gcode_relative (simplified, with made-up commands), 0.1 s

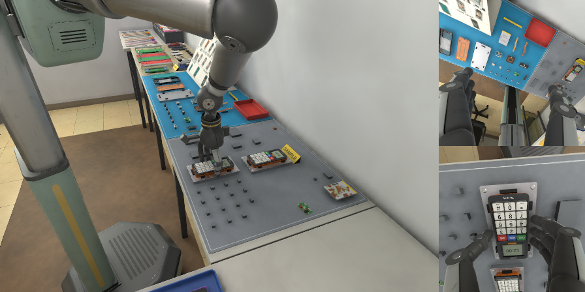R 308 -341 32, 2 0 -100, 33 94 1, 66, tips 0 -43 145, 23 41 146, 0 40 146, -23 40 147. L 595 52 429, 0 0 -100, 0 -100 0, 126, tips 0 76 145, 23 -74 147, 0 -74 147, -23 -74 147. Base. Camera -113 -866 557, 54 63 -56, 76 -65 0

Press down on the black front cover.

T1 G91 G1 X0.0 Y0.0 Z0.0 A0.0 B0.0 C0.0 S67.7
